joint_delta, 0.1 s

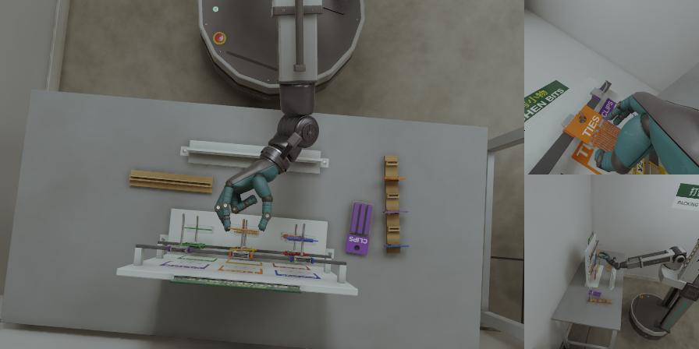R joints -22 70 108 57 48 42, 783 171 1056, 92 34 18, 34 -94 2, 52, tips 15 13 122, 23 79 123, 6 79 123, -8 29 65, -17 31 57. Torso joints 702. Base. Camera 777 204 2066, -9 -3 -99, -34 94 0

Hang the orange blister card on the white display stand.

R500502505511496488485t499506500i500496500m500496500r500500499l500500501 B500500500
